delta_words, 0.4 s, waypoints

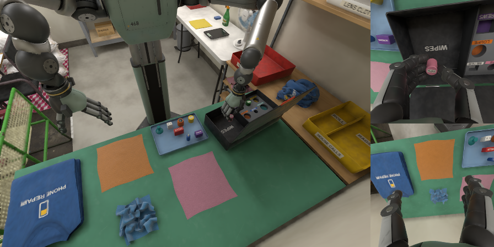R -340 465 342, 0 100 0, 93 0 36, 126, tips 0 -75 145, 23 74 147, 0 74 147, -23 74 147. L 242 678 555, -1 100 -8, 93 4 35, 21, tips 0 19 145, 23 -17 147, 0 -20 147, -23 -16 146. Base. Camera 820, 0 81 59, 100 0 0

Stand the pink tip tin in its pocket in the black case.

R right 0 L right 90 away 24 tipleft 1 close 15t500498500i500499500m500505498r500499500 B500500500
